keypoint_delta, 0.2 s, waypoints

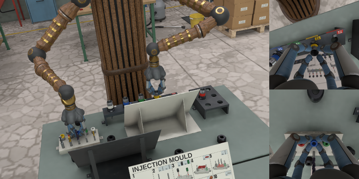R -434 1009 1197, 1 100 0, 85 -1 -52, 24, tips 0 -22 178, 21 0 178, 0 21 178, -22 0 178. L 46 909 1420, 0 100 0, 74 0 67, 33, tips 0 28 177, 26 0 177, -1 -25 176, -27 0 177. Base. Camera 1884, -5 53 85, 100 10 0

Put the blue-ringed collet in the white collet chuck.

R500499500496501501503500496t500499500i500500501m500500501r499500500 L512470500501501506498501493t500503500i502500500m500497500r496500500 B500500500
